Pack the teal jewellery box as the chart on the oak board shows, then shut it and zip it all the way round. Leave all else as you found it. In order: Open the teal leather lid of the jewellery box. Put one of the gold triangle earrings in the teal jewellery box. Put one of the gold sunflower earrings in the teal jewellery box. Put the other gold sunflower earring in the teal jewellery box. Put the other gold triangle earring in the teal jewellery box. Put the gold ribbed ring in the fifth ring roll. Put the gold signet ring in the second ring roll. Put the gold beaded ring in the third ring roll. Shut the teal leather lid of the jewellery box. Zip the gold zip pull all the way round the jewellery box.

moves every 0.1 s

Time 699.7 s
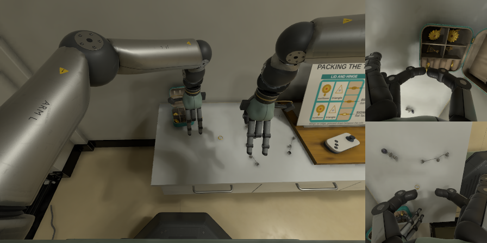C550 R555612334500600500499500400033t500474629i523603629m500524631r477599632e610514290 L506635366500600500485500599000t500510629i523408637m500492632r477408637e453539320 E500550

L499504500
L498502503
L498503503
L499504501
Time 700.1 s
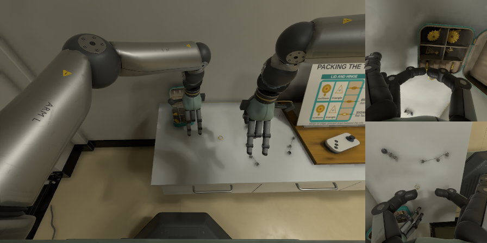C550 R555612334500600500499500400033t500474629i523603629m500524631r477599632e610514291 L506637367500600500485500599000t500510629i523408637m500493631r477408637e454540320 E500550

L500506500
L500507500t500498499i500499500
L499505499t500499499m500502499
L499501499t500501500i500501500m500499500
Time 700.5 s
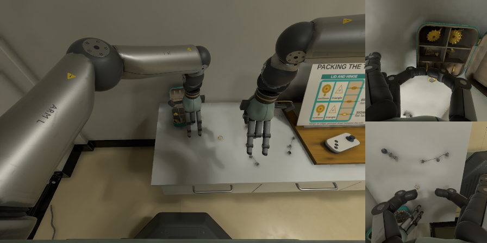C550 R555612334500600500499500400033t500474629i523603629m500524631r477599632e610514291 L506639368500600500486500599000t500511629i523407637m500493631r477408637e454542320 E500550

Li500501500
Lt500501500
Lt500502500m500498501
Lt500502500m500497501
L499498499
